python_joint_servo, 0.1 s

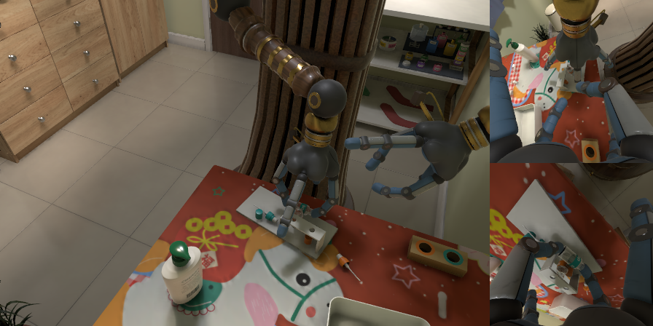R joints -40 8 -22 78 -11 -77 -28, 418 199 46, 28 1 -96, -4 100 0, 52, tips 0 -34 178, 134 0 167, 0 37 179, -134 0 167. L joints -48 -45 54 107 85 -68 20, 382 344 195, 28 -69 -67, -82 -54 21, 32, tips 0 26 179, 146 0 157, 0 -26 179, -146 0 157. Torso joints 597. Base. Camera 1004 375 762, -63 -36 -69, -50 87 0
right.servo_j([-0.703, 0.135, -0.386, 1.355, -0.197, -1.340, -0.491])
right.gripper.move(0.052)
right.move_thumb(0.000, -0.034, 0.178)
right.move_index(0.134, 0.000, 0.167)
right.move_middle(0.000, 0.037, 0.179)
right.move_ring(-0.134, 0.000, 0.167)
left.servo_j([-0.844, -0.789, 0.934, 1.861, 1.483, -1.190, 0.347])
left.gripper.move(0.032)
left.move_thumb(0.000, 0.026, 0.179)
left.move_index(0.146, 0.000, 0.157)
left.move_middle(0.000, -0.026, 0.179)
left.move_ring(-0.146, 0.000, 0.157)
torso.move(0.597)
base.move(0.000, 0.000, 0.000)

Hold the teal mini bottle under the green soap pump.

right.servo_j([-0.700, 0.126, -0.386, 1.405, -0.199, -1.383, -0.502])
right.gripper.move(0.037)
right.move_thumb(0.000, -0.027, 0.175)
right.move_index(0.126, 0.000, 0.172)
right.move_middle(0.000, 0.025, 0.174)
right.move_ring(-0.126, 0.000, 0.172)
left.move_middle(0.000, -0.025, 0.179)
